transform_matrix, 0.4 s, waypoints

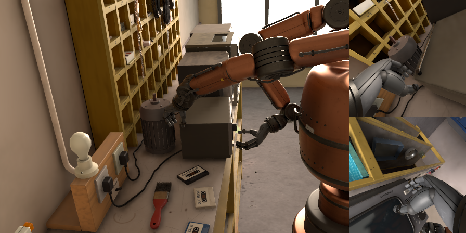R 391 -126 872, 95 -30 -12, 23 88 -41, 54, tips 12 7 105, 18 73 106, 3 73 105, -10 74 102. L 621 -88 979, -9 -18 -98, -73 68 -6, 30, tips 12 -18 104, 18 -61 105, 3 -61 106, -10 -61 102. Camera 577 1097 1558, 4 -91 -42, -100 -1 -9
right matrix: -0.227 0.227 0.947 0.391 -0.362 0.883 -0.298 -0.126 -0.904 -0.410 -0.118 0.872; gripper: 0.054; thumb: 0.012 0.007 0.105; index: 0.018 0.073 0.106; middle: 0.003 0.073 0.105; ring: -0.010 0.074 0.102
left matrix: -0.676 -0.731 -0.090 0.621 -0.710 0.680 -0.184 -0.088 0.195 -0.061 -0.979 0.979; gripper: 0.030; thumb: 0.012 -0.018 0.104; index: 0.018 -0.061 0.105; middle: 0.003 -0.061 0.106; ring: -0.010 -0.061 0.102

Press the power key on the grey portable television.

right matrix: -0.230 0.234 0.945 0.407 -0.359 0.882 -0.306 -0.128 -0.904 -0.410 -0.119 0.872; thumb: 0.013 0.006 0.105; ring: -0.011 0.073 0.102
left matrix: -0.676 -0.731 -0.089 0.607 -0.711 0.679 -0.183 -0.093 0.194 -0.061 -0.979 0.965
